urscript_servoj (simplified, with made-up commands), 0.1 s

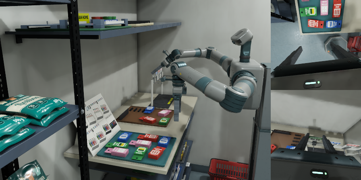R joints 115 67 -110 107 61 -56 -126, 738 -459 314, 77 -6 -64, -8 -100 0, 59. L joints 102 79 -83 120 102 -106 43, 443 459 268, 0 0 -100, 0 -100 0, 128. Torso joints 747. Base. Camera 333 1854 788, 23 -94 -26, -97 -24 -2
right: servoj([2.0035, 1.1776, -1.9153, 1.8593, 1.0673, -0.9688, -2.1929])
right: rq_move(137)
left: servoj([1.7853, 1.3768, -1.4404, 2.0881, 1.7805, -1.8436, 0.7447])
left: rq_move(0)
set_torso([0.747])
set_base([0.000, 0.000, 0.0000])

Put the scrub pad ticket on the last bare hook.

right: servoj([1.9881, 1.1871, -1.9176, 1.8871, 1.0106, -0.9641, -2.1484])
right: rq_move(142)
set_base([0.000, 0.000, -0.0001])
